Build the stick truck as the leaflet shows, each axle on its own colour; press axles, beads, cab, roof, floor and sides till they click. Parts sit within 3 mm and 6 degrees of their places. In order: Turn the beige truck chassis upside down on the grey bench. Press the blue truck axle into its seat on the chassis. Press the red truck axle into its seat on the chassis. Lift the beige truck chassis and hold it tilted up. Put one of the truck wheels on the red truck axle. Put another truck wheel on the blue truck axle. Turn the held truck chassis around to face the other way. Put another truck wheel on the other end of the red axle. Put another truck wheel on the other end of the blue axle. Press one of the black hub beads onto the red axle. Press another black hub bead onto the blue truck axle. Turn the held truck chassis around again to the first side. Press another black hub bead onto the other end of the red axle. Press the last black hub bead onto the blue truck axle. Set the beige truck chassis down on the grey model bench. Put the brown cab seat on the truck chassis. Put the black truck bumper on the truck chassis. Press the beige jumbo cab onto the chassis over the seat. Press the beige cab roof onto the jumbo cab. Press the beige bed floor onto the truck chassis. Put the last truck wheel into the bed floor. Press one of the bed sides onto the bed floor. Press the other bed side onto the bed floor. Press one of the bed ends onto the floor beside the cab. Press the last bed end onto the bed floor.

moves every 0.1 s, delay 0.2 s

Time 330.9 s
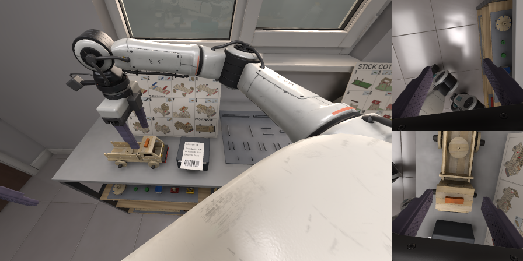C549 R453589321500600501509499600083e526534332 L399590255500600499502501600087e376527185 E467549

R561506510501514499500
R562506509501514499505
R562507509500514499500
R562507510500514499500
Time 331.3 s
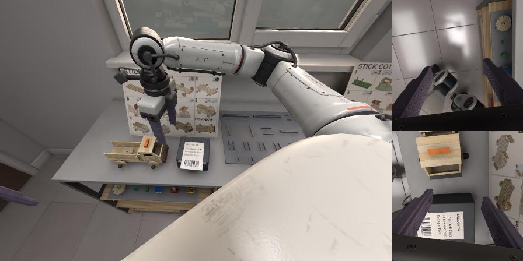C549 R477589325499600503528497596083e551536336 L399590255500600499502501600087e376527185 E467549

R562506510501514500500e562497483
R561506510501514500500
R561506509501514500500
R561506510501514500500
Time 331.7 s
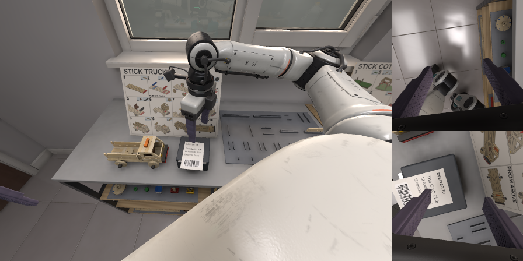C549 R505591330499600505548496587088e579536332 L399589255500600499502501600087e376527185 E467549

R561506510501514500500
R562506510501514500500e548492454
R561506510501514500500
R561506509501514500500
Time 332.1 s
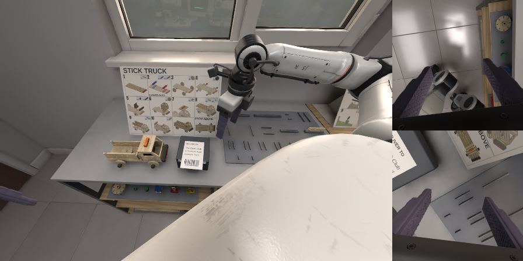C549 R531593334499600507566495575088e605535316 L398589255500600499502501600087e376526185 E467549

R561506510501514500500
R561505510501514500500
R561505510501514500500
R561505510502514501500e512496460
